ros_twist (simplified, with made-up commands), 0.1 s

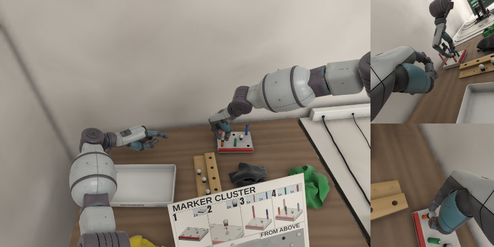R 826 -71 82, -12 -10 -99, 84 52 -15, 3, tips 13 41 152, 24 73 154, 9 56 79. L 824 250 122, 16 -47 -87, -27 83 -49, 0, tips 44 -96 117, 40 -136 150, 8 -50 80. Base. Camera 28 240 931, 73 -14 -66, -24 -97 -6

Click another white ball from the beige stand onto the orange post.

right_twist: {linear: {x: -0.001, y: 0.004, z: -0.012}, angular: {x: 0.00, y: 0.00, z: 0.00}}
right_gripper: {position: 0.000}
right_thumb: {thumb_x: 0.000, thumb_y: 0.000, thumb_z: 0.000}
right_index: {index_x: 0.000, index_y: 0.000, index_z: 0.000}
right_middle: {middle_x: 0.000, middle_y: 0.000, middle_z: 0.000}
left_twist: {linear: {x: 0.000, y: 0.000, z: 0.000}, angular: {x: 0.00, y: 0.00, z: 0.00}}
left_gripper: {position: 0.000}
left_thumb: {thumb_x: 0.000, thumb_y: 0.000, thumb_z: 0.000}
left_index: {index_x: 0.000, index_y: 0.000, index_z: 0.000}
left_middle: {middle_x: 0.000, middle_y: 0.000, middle_z: 0.000}
cmd_vel: {linear: {x: 0.000, y: 0.000}, angular: {z: 0.00}}
